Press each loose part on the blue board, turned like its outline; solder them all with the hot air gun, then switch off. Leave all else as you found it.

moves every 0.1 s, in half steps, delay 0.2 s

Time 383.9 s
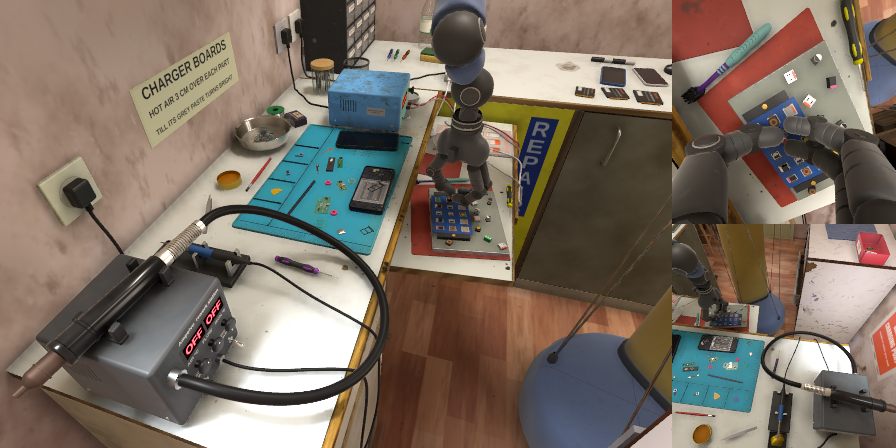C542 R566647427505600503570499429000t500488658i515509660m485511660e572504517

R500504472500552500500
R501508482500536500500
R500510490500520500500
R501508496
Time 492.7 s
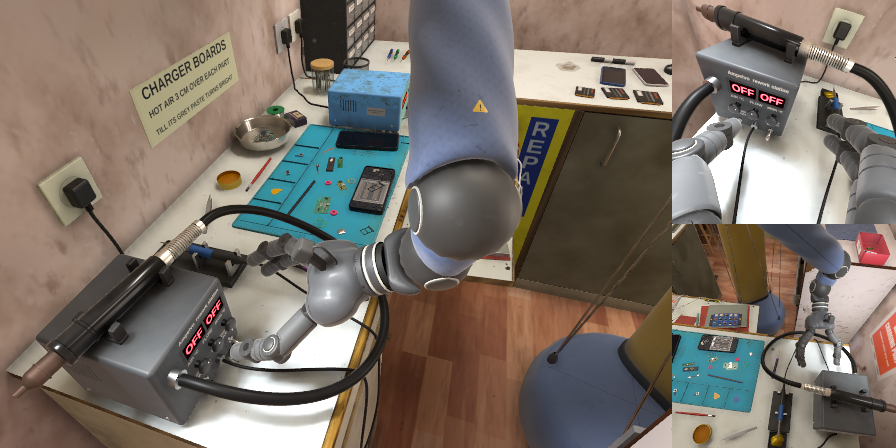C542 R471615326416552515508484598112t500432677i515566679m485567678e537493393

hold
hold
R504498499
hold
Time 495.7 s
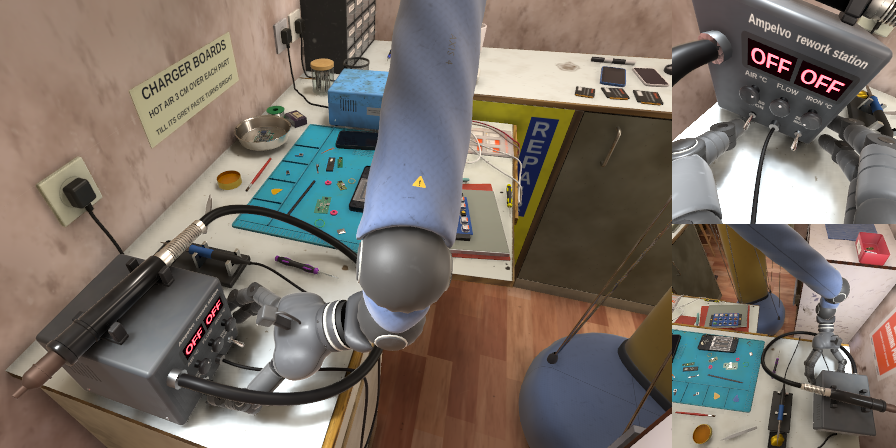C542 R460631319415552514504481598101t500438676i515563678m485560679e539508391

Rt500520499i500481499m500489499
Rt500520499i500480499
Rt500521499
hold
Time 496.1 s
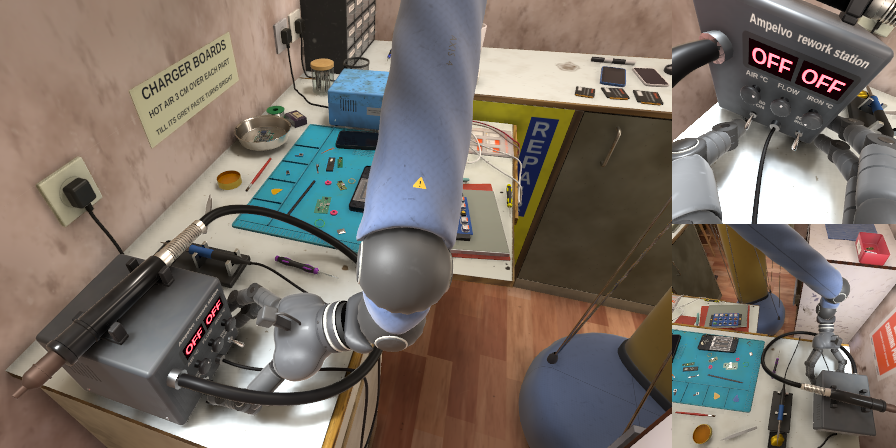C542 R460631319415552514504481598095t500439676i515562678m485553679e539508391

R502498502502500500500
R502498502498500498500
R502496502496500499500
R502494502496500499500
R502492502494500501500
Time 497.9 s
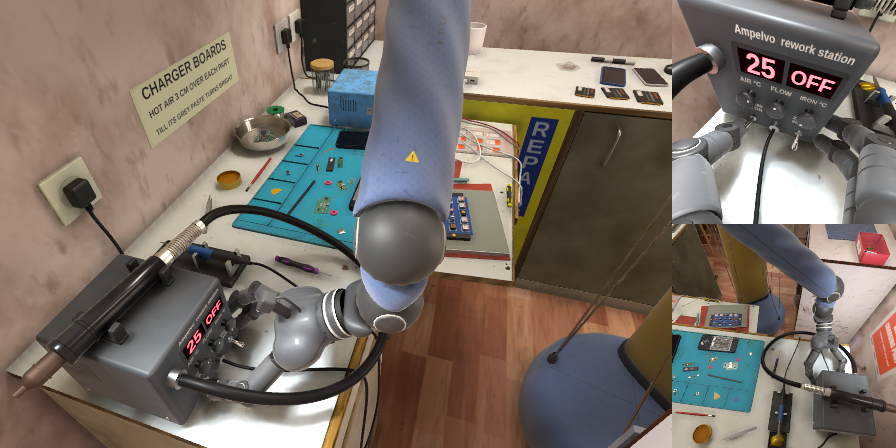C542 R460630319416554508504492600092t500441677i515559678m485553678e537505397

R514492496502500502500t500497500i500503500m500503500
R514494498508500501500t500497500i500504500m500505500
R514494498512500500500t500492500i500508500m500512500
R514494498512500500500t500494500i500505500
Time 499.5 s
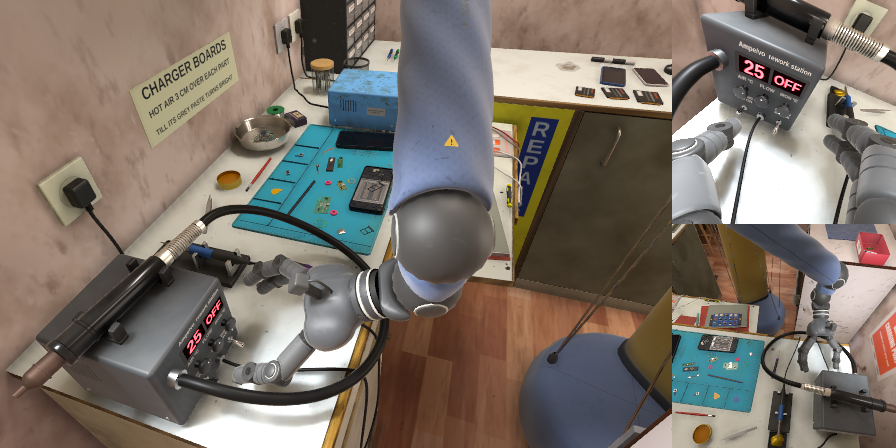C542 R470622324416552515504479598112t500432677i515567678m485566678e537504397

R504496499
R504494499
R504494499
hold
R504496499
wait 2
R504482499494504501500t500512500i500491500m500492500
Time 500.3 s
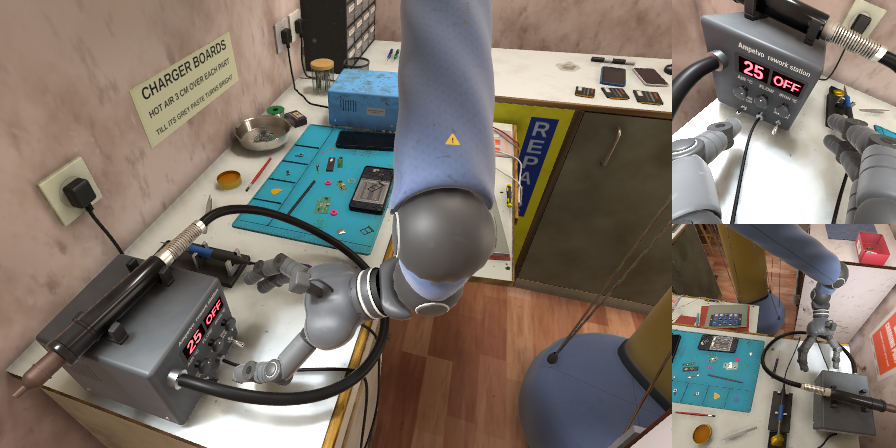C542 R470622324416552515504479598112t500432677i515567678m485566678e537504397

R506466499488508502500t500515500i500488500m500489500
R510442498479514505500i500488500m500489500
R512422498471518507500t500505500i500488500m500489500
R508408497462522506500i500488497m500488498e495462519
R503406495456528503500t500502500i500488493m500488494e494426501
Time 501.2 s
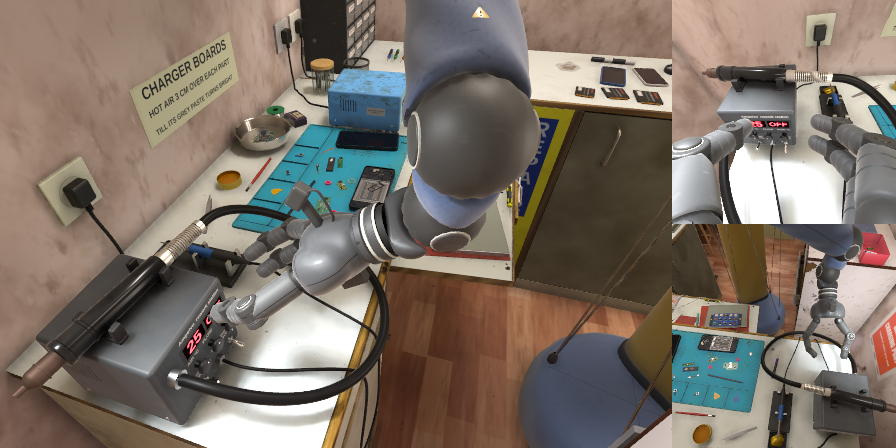C542 R472596324418556513528520594071t500448677i515541671m485541672e535487403

R479460497458530476500t500507496i500498498m500498498e499462545
R474460492460532476500t500505503i500494497m500494498e499488545
R472468492462532476500t500498503i500500499m500499499e496508539
R470474493464534475500t500500494m500500497
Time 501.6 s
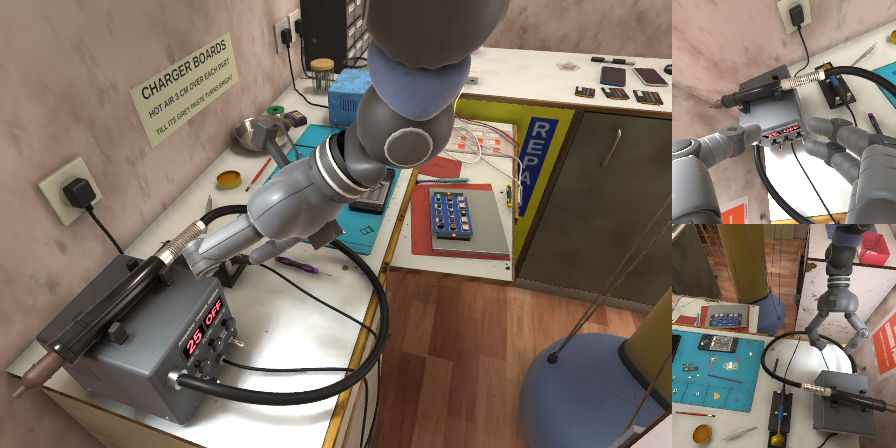C542 R468585323431571510552541575051t500462663i515536663m485536663e534474412

R467482495466536475500t500503497i500498499m500498499
R463488494468536475500t500499498i500501500m500501499
R459494494470536476500t500500499i500500499m500500499
R457500497470538474500t500499497i500502500m500502500
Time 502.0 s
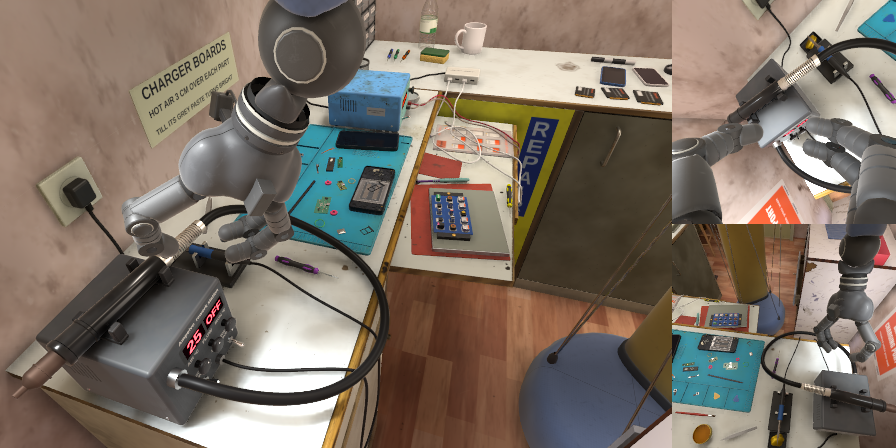C542 R461580321448585504577545545048t500464662i515534662m485534662e534476418

R455506495474540474500
R453510495476542474500
R455516495478540473500
R453520499482538475500e507516414
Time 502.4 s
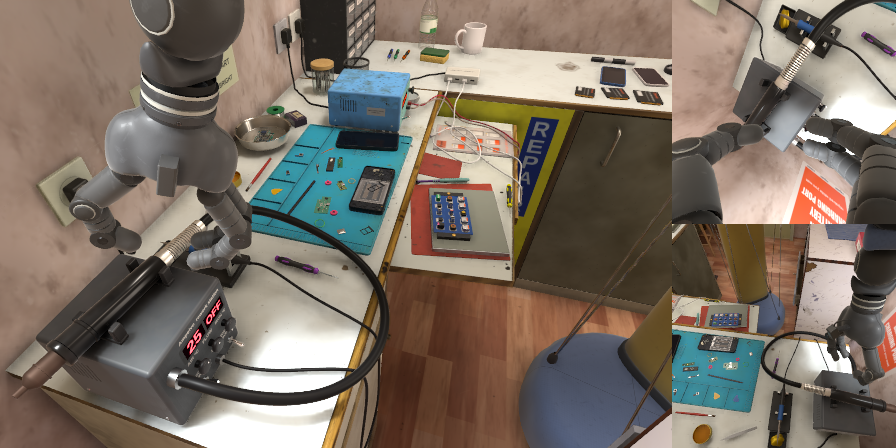C542 R453581321464593498592536514049t500464661i515535661m485535661e533482416

R463518498487532480500e513502403
R471508497492524485500e515504406
R478512500494520487500e524516395
R482512501494518489500e531528380
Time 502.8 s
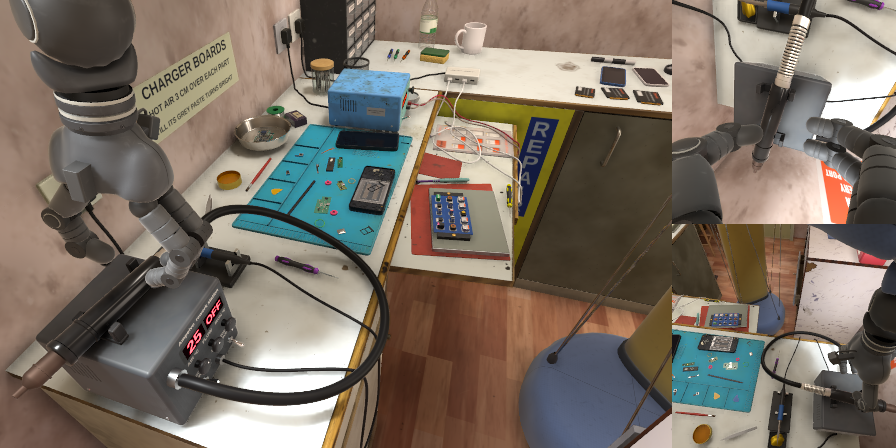C542 R441586320485598491597513479049t500463660i515535661m485535662e535485400

R486502500497514492500e537528377
R494504501497510496500e537534387
R498504498498508498500
R502496500500506498500
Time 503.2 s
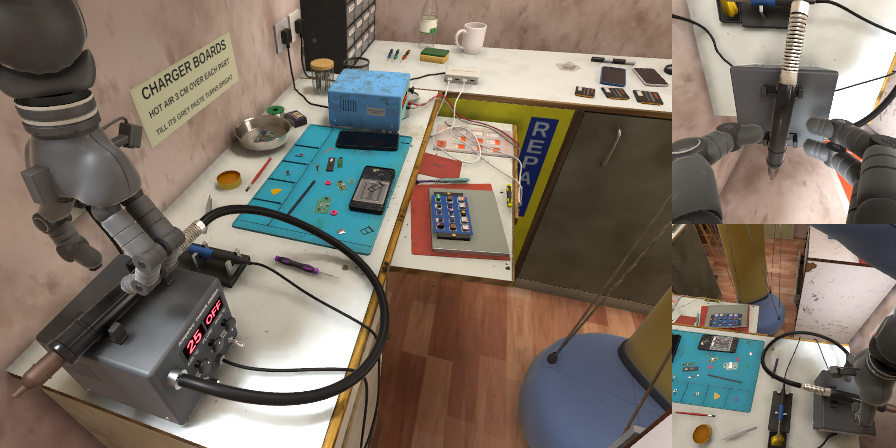C542 R436589320493599488594502466049t500463660i515535661m485535662e540487380

R509498505
R509498507e495500509
Re493496517
Re496498513
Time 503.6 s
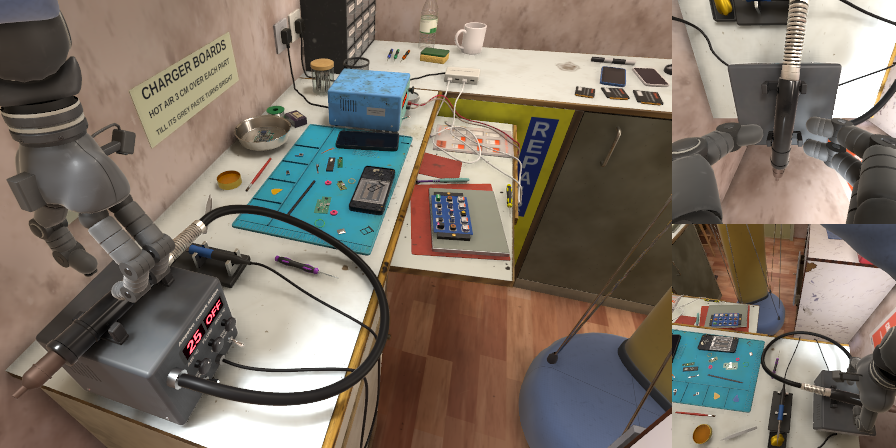C542 R434590319495599487593500462049t500463660i515535661m485535662e544491368

R512496502500502500500
R512498502
hold
hold
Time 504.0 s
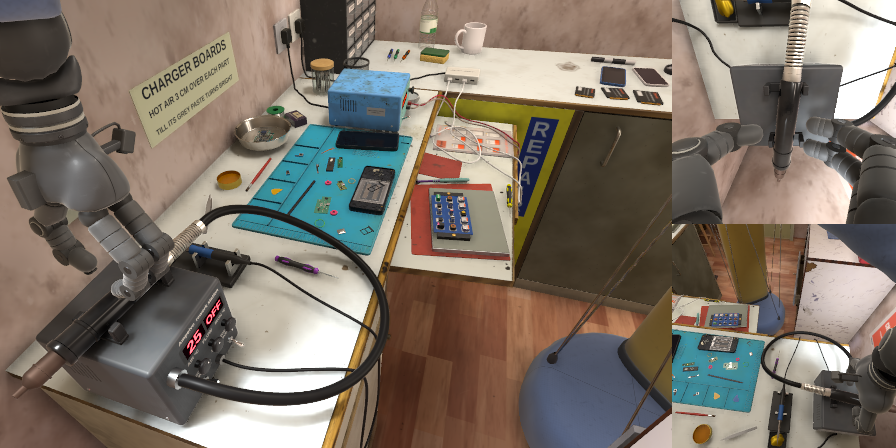C542 R434590319495599488592500462049t500463660i515535661m485535662e543488372

hold
R512506502t500503498i500497498m500497498
R514516500t500502499i500499500m500499500
R516524499500502500500t500506498i500495499m500495499
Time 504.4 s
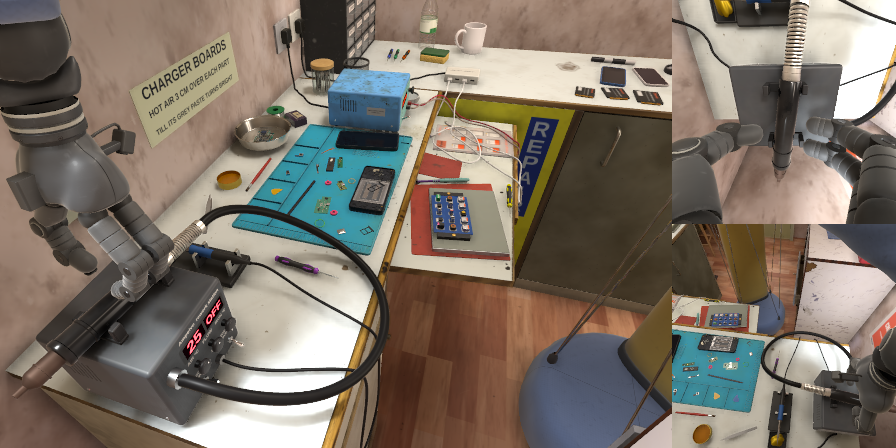C542 R434590319495599488592500461049t500463660i515535661m485535662e543489371

R516526499500504500500t500499500i500498499m500500499
R514524500t500504498i500494498m500496498
R512520502498502502500t500499500i500500499m500500499
R511516502i500501500
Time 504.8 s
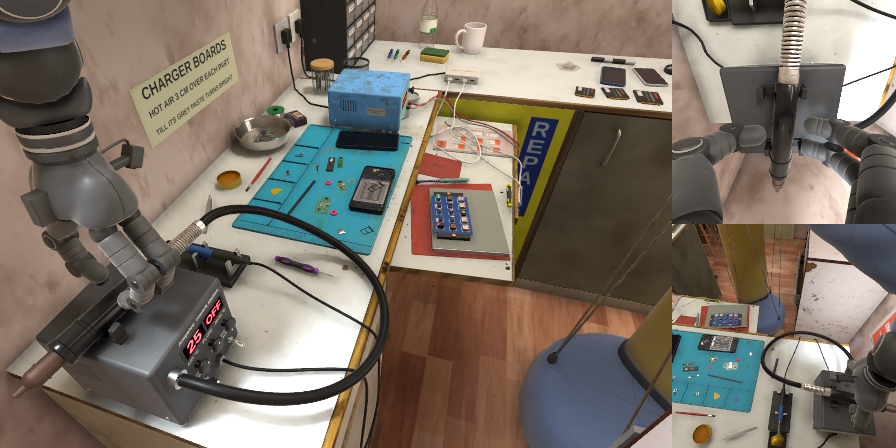C542 R435595319495599488592500460042t500467659i515532660m485532661e543492371

R511512504t500499501i500502501
hold
R511498502
R511496502
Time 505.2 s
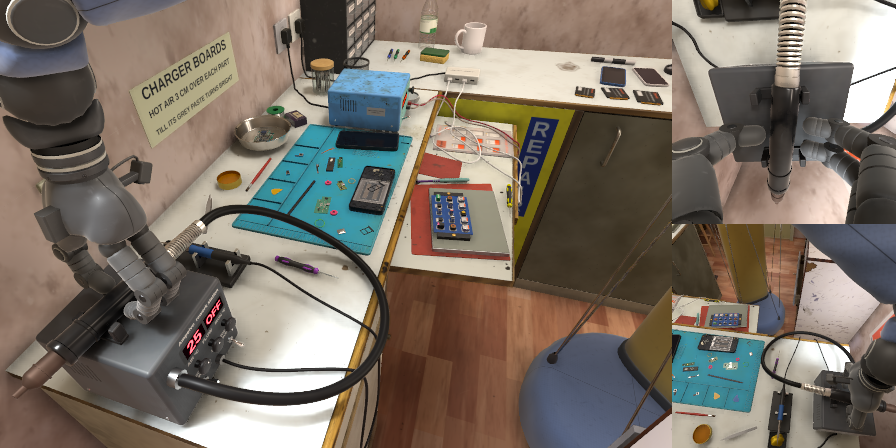C542 R435600319494599487591500459042t500467659i515531660m485532660e543495371

hold
Rt500505500i500496500m500496501
Rt500506500i500495500
Ri500495500m500495500
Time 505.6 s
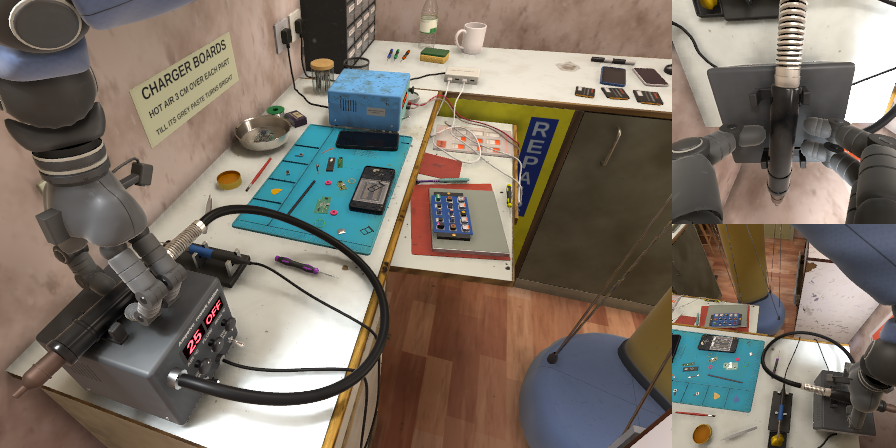C542 R435600319494599487591500459042t500467659i515532660m485532660e543495371

Rt500503500i500495500m500495500
Rt500498500i500495500m500495500
Ri500495500m500495500
Rt500499500i500500499m500499500
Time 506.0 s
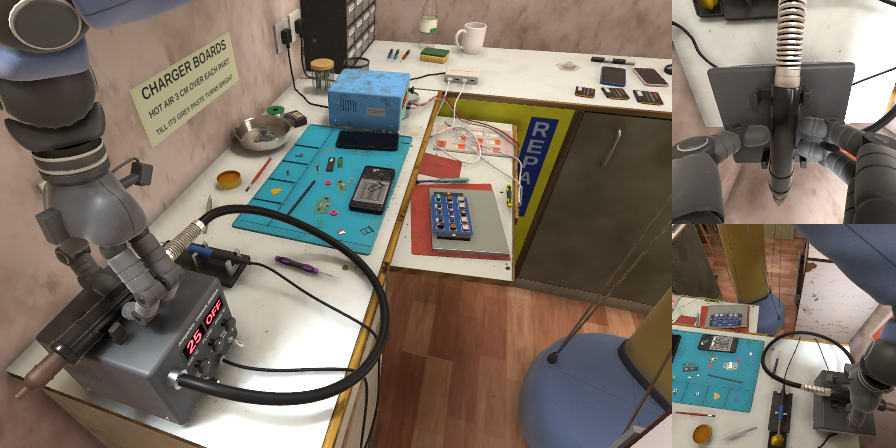C542 R435600319494599487591500459032t500472659i515526660m485527660e543495371

Rt500505497i500497498m500497498
Rt500511495i500493496m500493496
Rt500514494i500490496m500490495
R512492502t500512495
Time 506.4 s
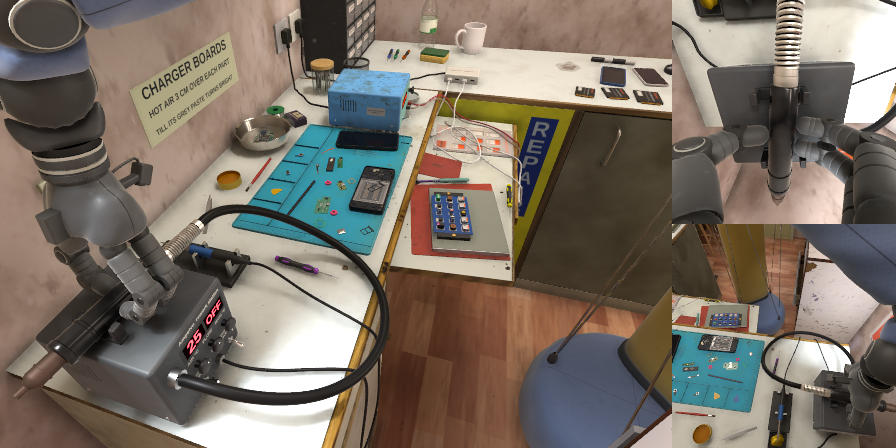C542 R435600319494599487591500459030t500471659i515523659m485524660e543495371

R512480502t500513495i500489496m500489496
R513468504m500488496
R513454506
R517448505502502498500i500488495
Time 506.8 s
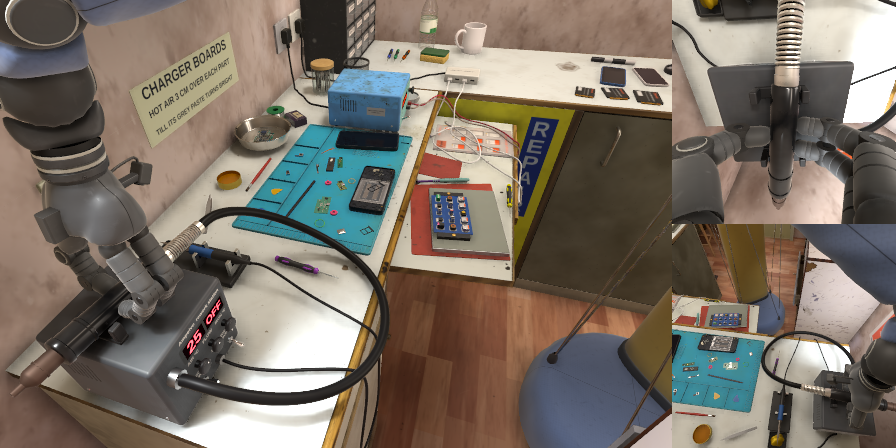C542 R435599318494599487591500459026t500474658i515522659m485523659e543494372

R533452501500512498500e486468539
R550458498500524498500e472454592
R564460506497536494500e472460604
R577466502497544492500
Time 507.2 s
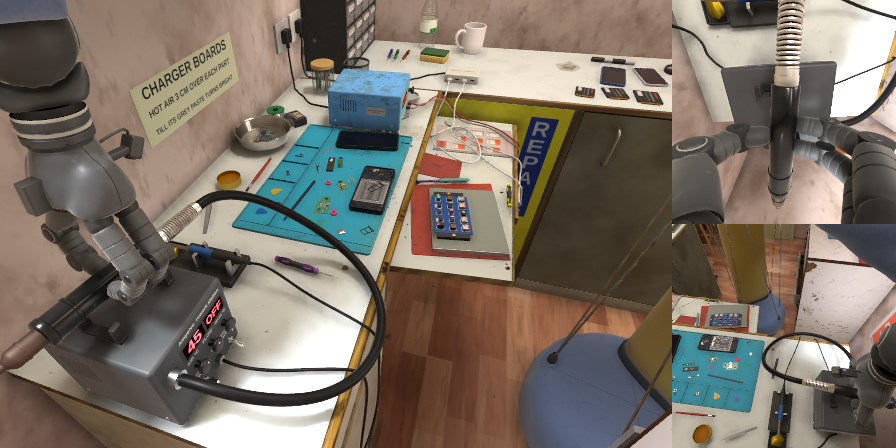C542 R436591318495599488591500458026t500474658i515522660m485522660e540486379

R581466501497550492500
R585468501496552490500e491484572
R586472509496554490500e496466565
R585474515496554490500e500462561
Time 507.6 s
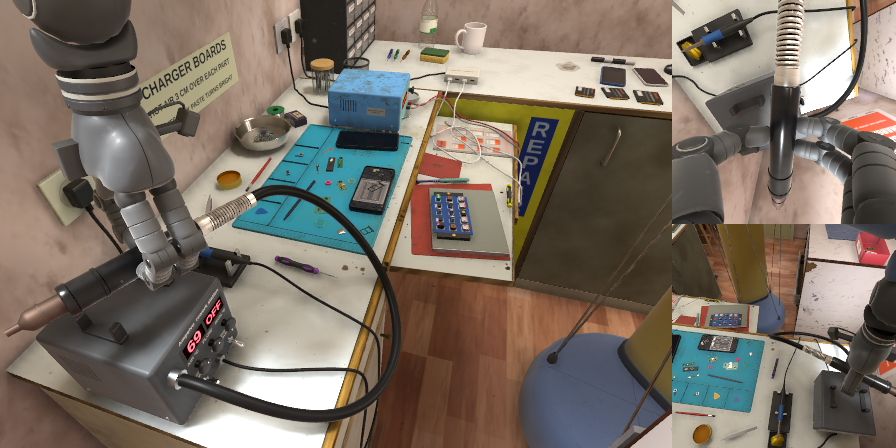C542 R451582319493599488571497430026t500474658i515522660m485522660e534477406

R585480523496556490500e502470561
R583484527494556489500e502488564
R584490531492554489500e500526577
R581494536490554489500
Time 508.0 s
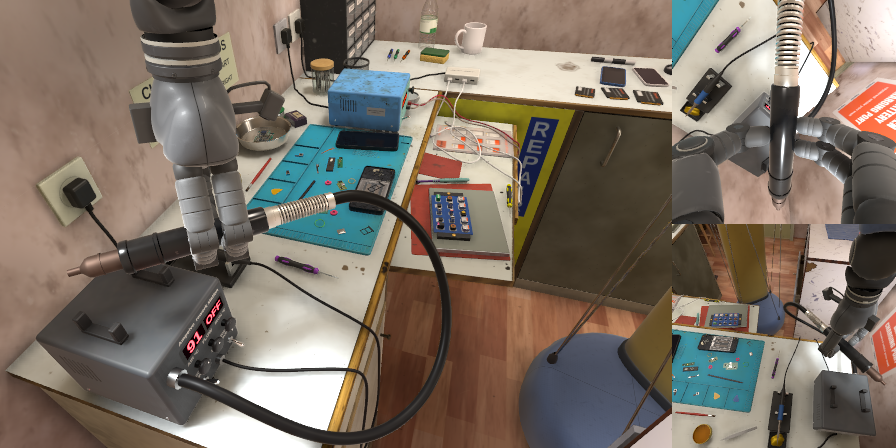C542 R469577322492599488537491408026t500474658i515522660m485523660e534469423

R577496540484552488500
R576500543478548489500
R572504545472546488500
R570506546468544489500
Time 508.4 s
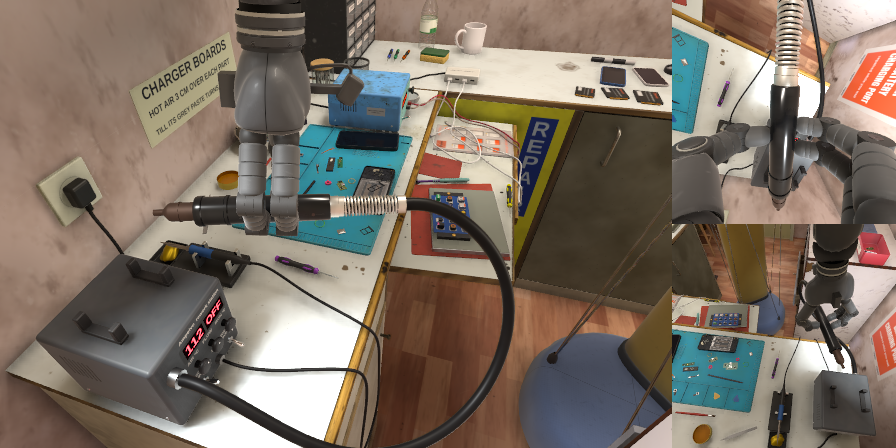C542 R486575330492598482497482402026t500474658i515522660m485523660e535474444

R568510548466542487500e547562640
R566512548463542484500e560560644
R565516550463540482500e569564641
R565518554462538480500e578562635
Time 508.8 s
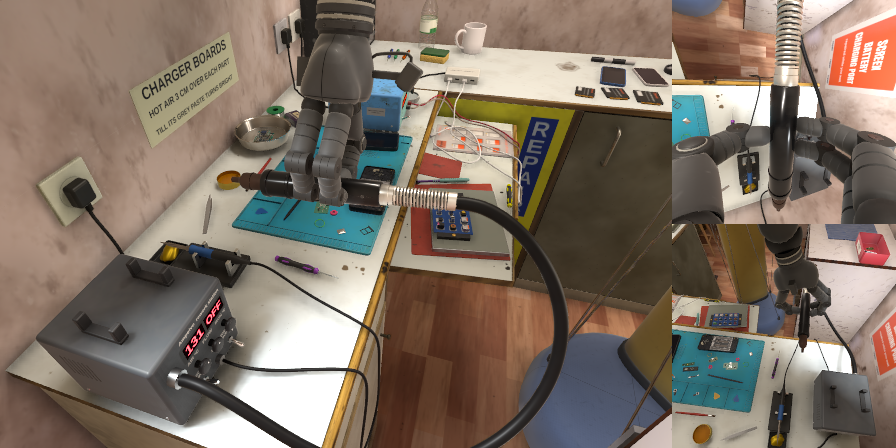C542 R501576340490593464464463414026t500474658i515522660m485523660e543485473

R566520556462538480500e591558637
R566522558462536478500e597550628
R564526561461534474500e604544621
R562530561459534472500e609534612
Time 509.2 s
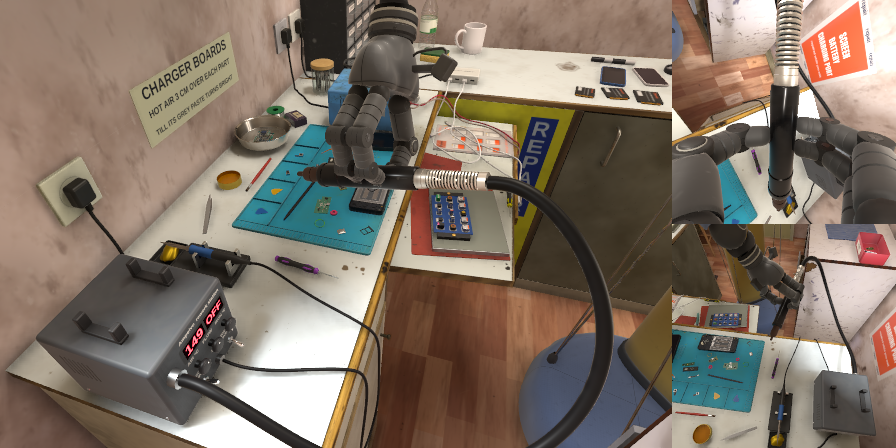C542 R514580351487582444436450441026t500474658i515522660m485523660e559497502

R563534563459532472500i500488493
R561534565461530470500
R561538567460528468500
R561542567458524468500
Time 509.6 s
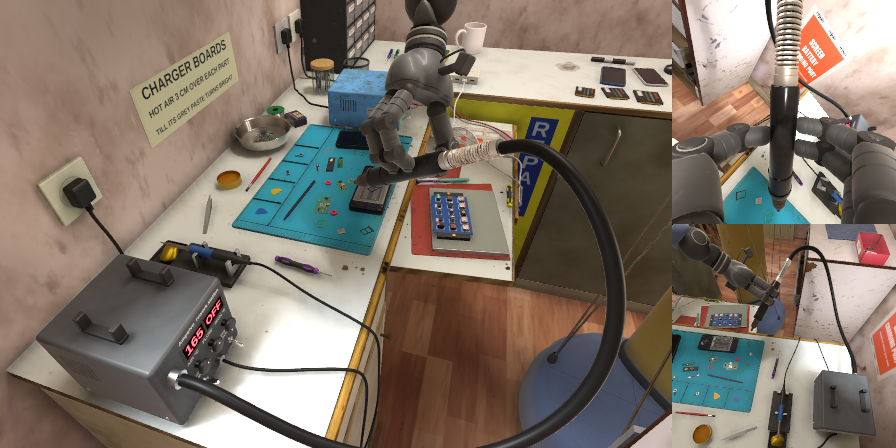C542 R528586364485567427416453474026t500474658i515522660m485523660e581504526

R560546571460524466500
R560546571464522463500
R555544566472520466500
R548540557479516469500
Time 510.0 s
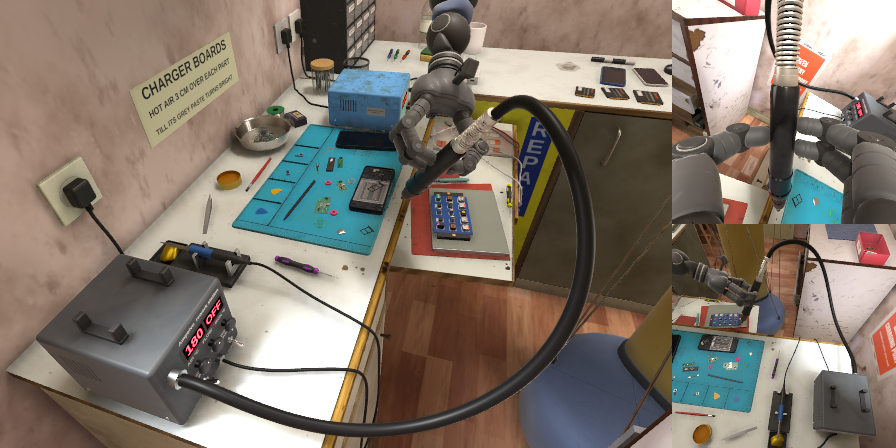C542 R541594379484548414404472503026t500474658i515522660m485523660e601505541

R535528539484510476500
R524518525490506485500
R514508512497504492500
hold
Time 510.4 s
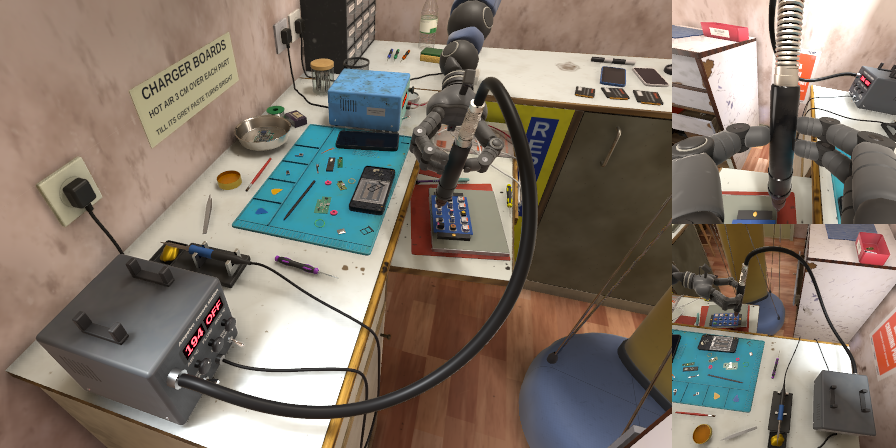C542 R551602391483537409402496517026t500474658i515522660m485523660e611503546

hold
hold
hold
R502496500498502500500
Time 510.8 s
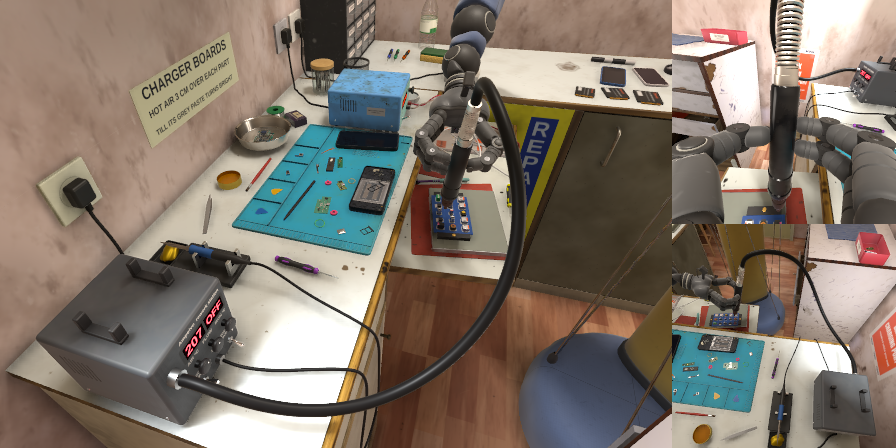C542 R552604393483536408402500518026t500474658i515522660m485523660e612503547

R502498500
R502510500
R502520500t500512495i500487492
R502526502
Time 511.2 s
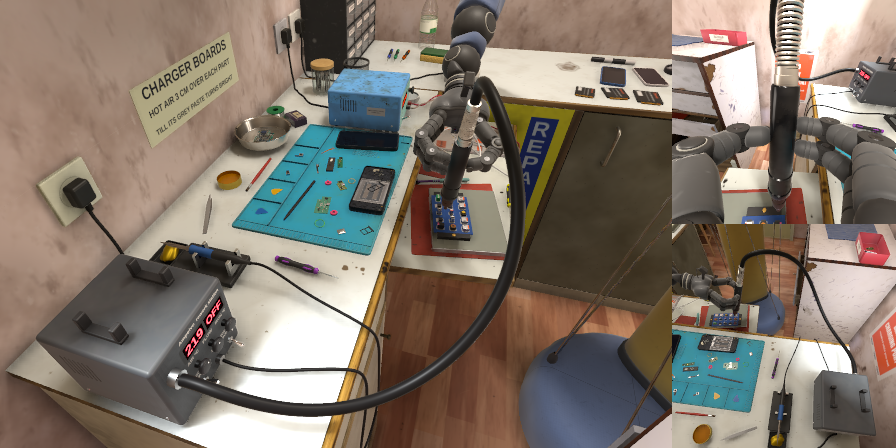C542 R552604393482536408402500519026t500474658i515522660m485523660e612503547

R503524504
R504514501
R504504499
hold
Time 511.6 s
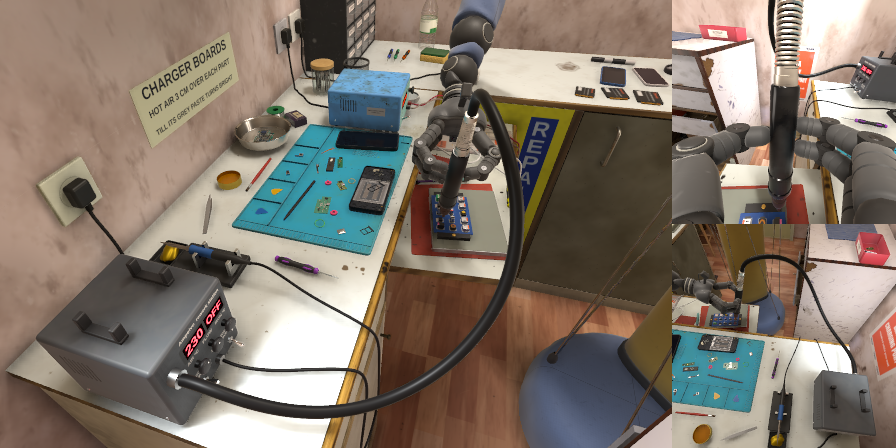C542 R552609394482536408402500519026t500474658i515522660m485522660e611506546

hold
hold
hold
hold
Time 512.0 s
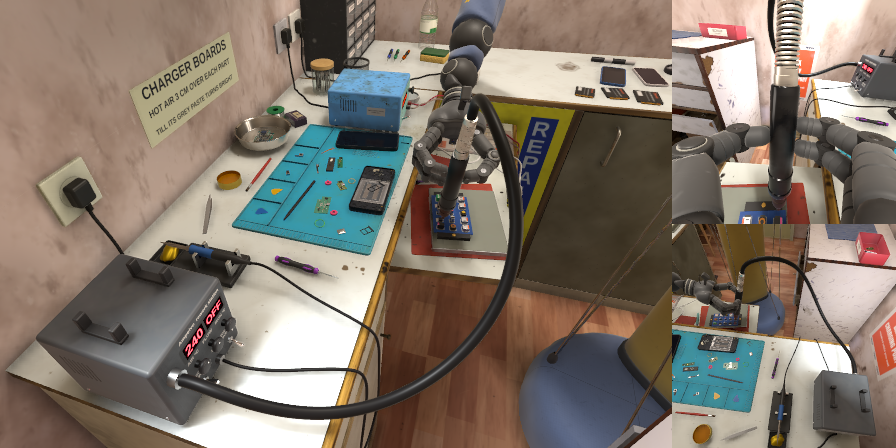C542 R552610394482536408402500519026t500474658i515522660m485522660e610506546

hold
hold
hold
hold
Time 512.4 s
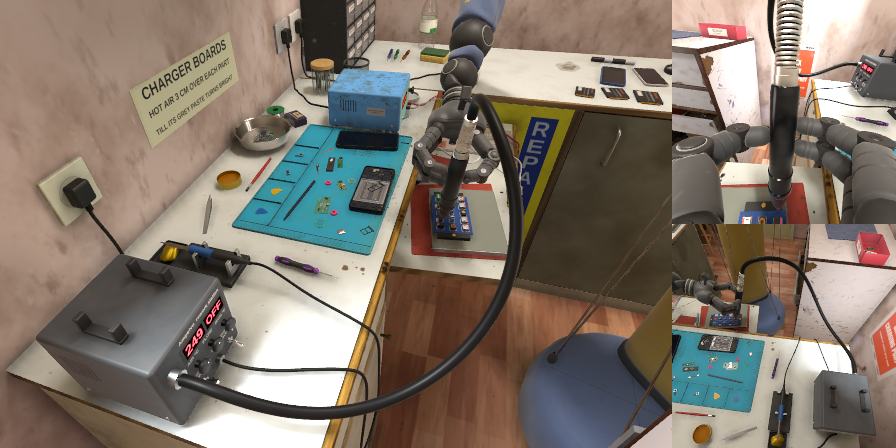C542 R552610394482536408402500519026t500474658i515522660m485522660e610506546

hold
hold
hold
hold
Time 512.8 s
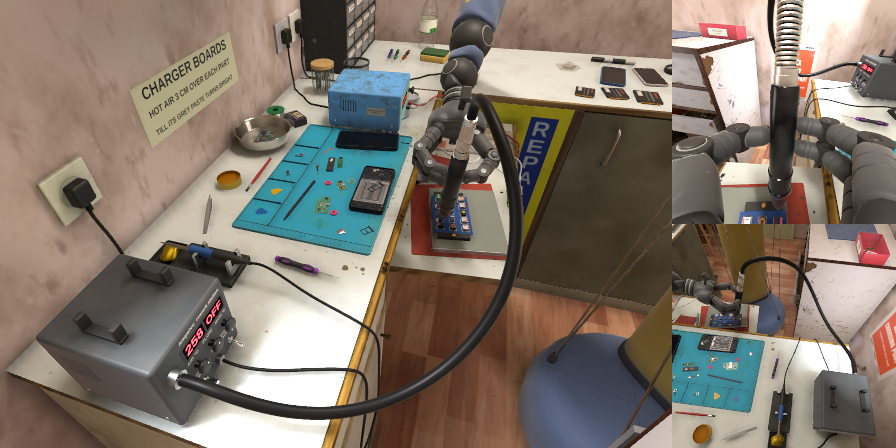C542 R552610394482536408402500519026t500474658i515522660m485522660e610506546

hold
hold
hold
hold
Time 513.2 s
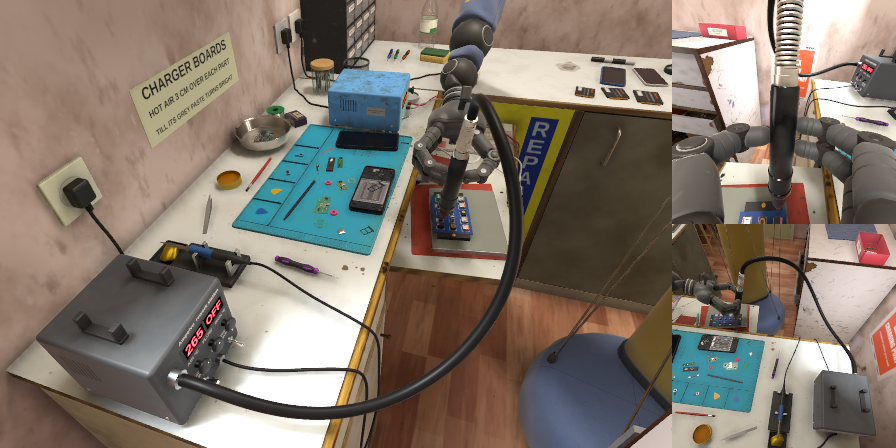C542 R552610394482536408402500519026t500474658i515522660m485522660e610506546

hold
hold
R502498498
Rt500512496i500487492
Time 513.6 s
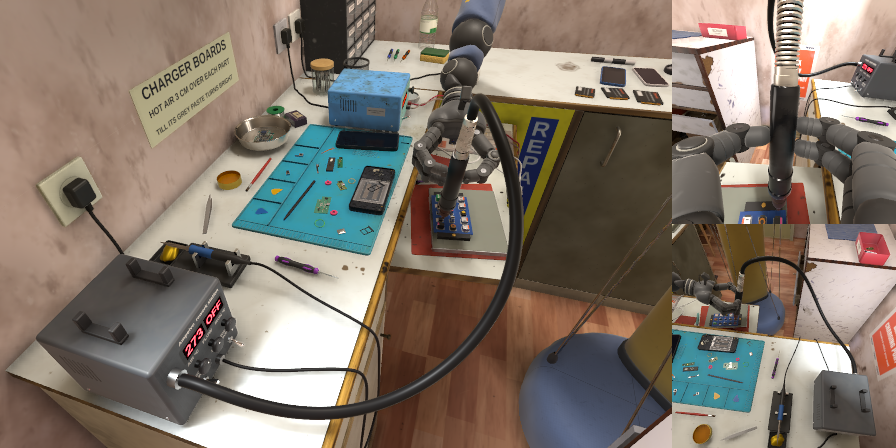C542 R552610394482536408402500519026t500474658i515522660m485522660e610506546

hold
hold
R502496500
hold
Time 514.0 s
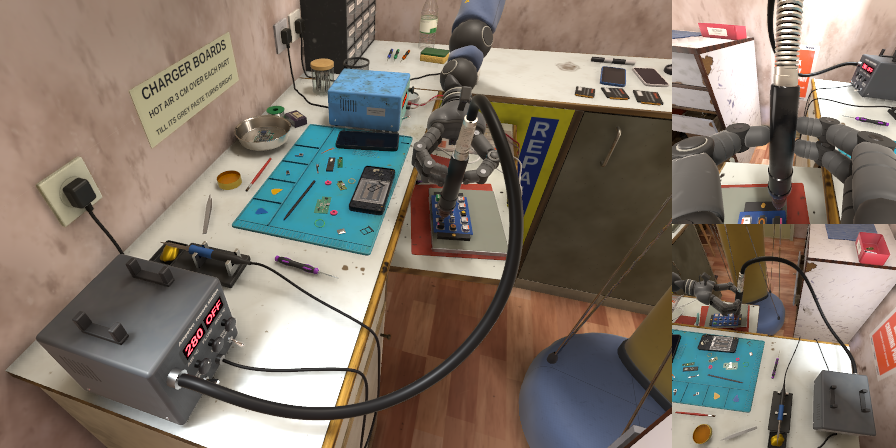C542 R552611394482536408402500519026t500474658i515522660m485522660e610507546

hold
hold
hold
hold
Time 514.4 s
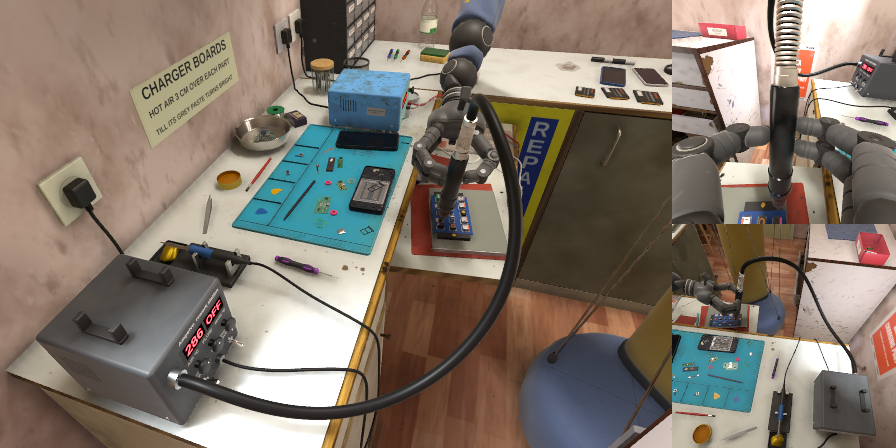C542 R552611394482536408402500519026t500474658i515521660m485522660e610507546

hold
hold
hold
hold
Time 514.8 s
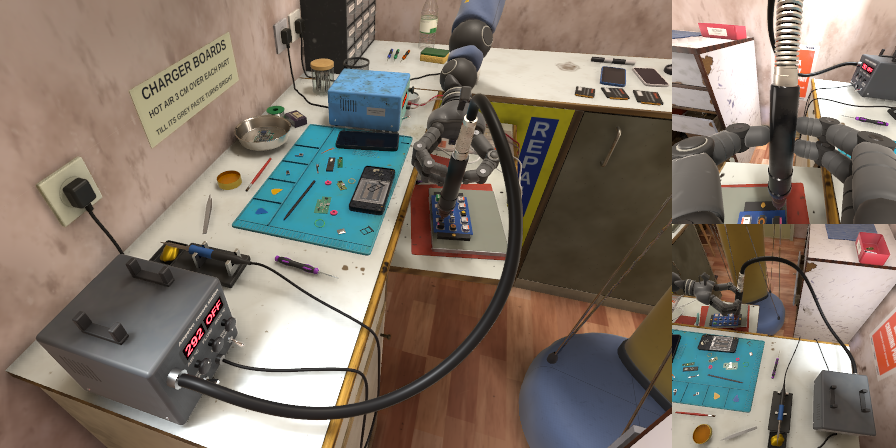C542 R552611394482536408402500519026t500474658i515521660m485522660e610507546

hold
hold
hold
hold
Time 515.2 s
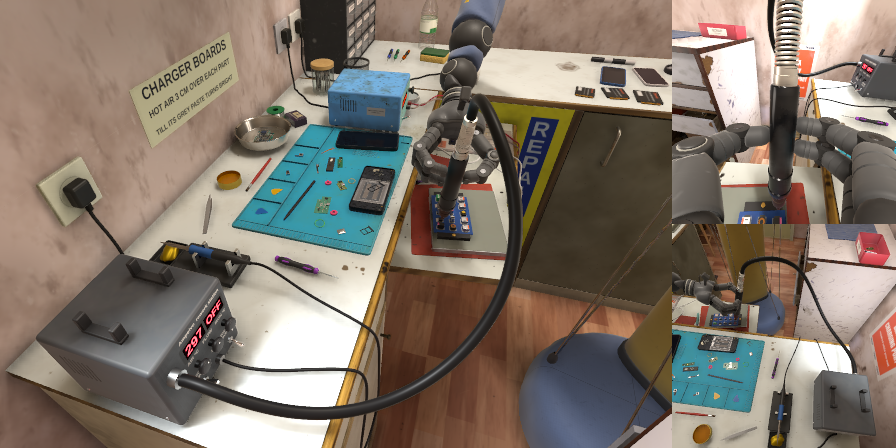C542 R552611394482536408402500519026t500474658i515521660m485522660e610507546

hold
hold
hold
hold
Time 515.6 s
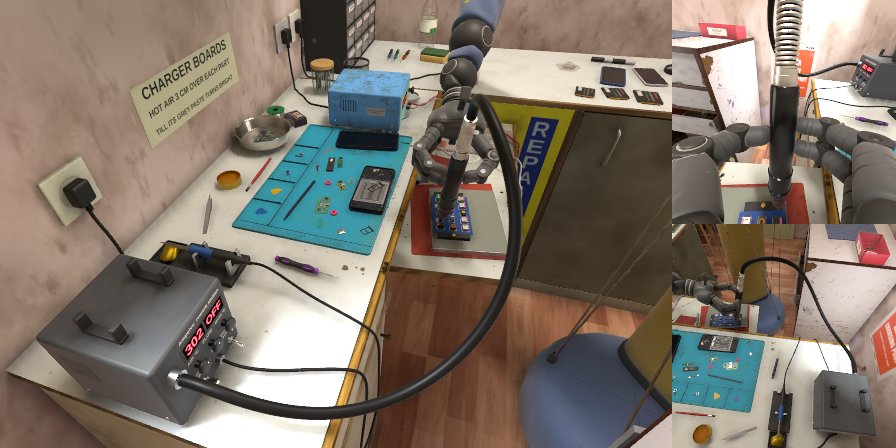C542 R552611394482536408402500519026t500474658i515521660m485522660e610507546

hold
hold
hold
hold
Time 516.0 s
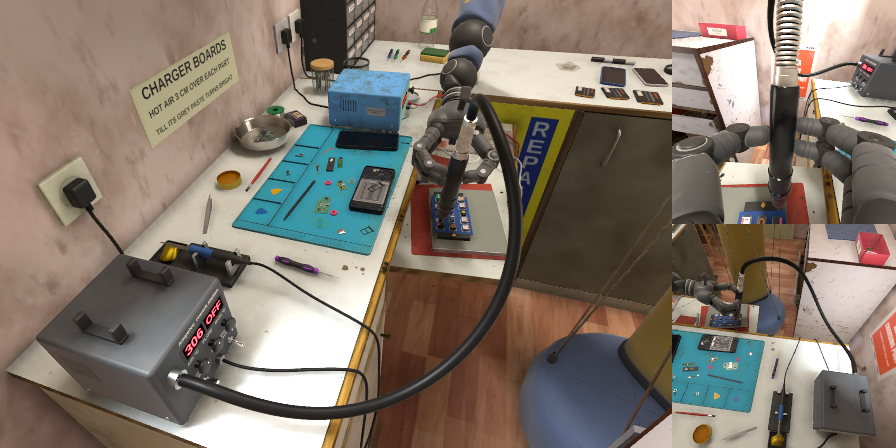C542 R552611394482536408402500519026t500474658i515521660m485522660e610507546

hold
hold
hold
hold
